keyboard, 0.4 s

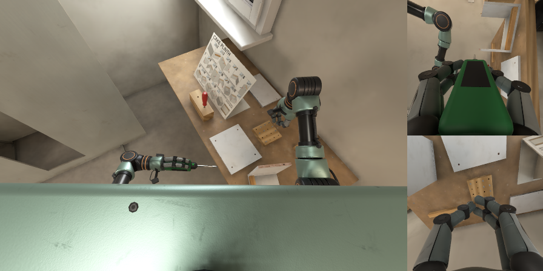R 325 644 372, 7 99 8, -31 -6 95, 0, tips 0 -8 146, 12 7 147, -12 3 146. L -71 686 182, 100 0 -8, 0 100 0, 35, tips 0 26 145, 12 -27 146, -12 -26 146. Base. Camera 908, 0 91 42, 100 0 0

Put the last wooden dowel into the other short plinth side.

R> d4 f5 s30 e16 L> x15
